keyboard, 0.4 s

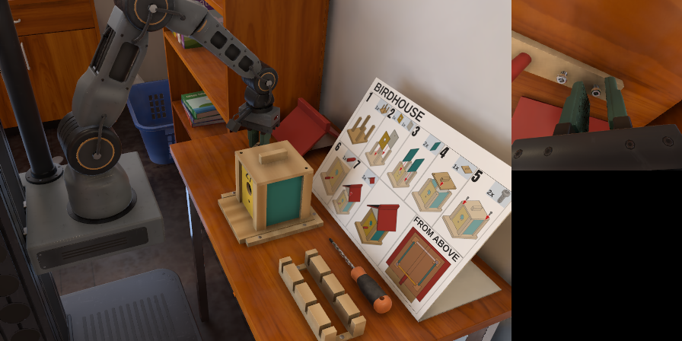R 12 644 1046, 1 100 1, -87 0 50, 22. Base. Camera 678, 0 58 82, 100 0 0

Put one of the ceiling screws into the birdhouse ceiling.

> f1 x22
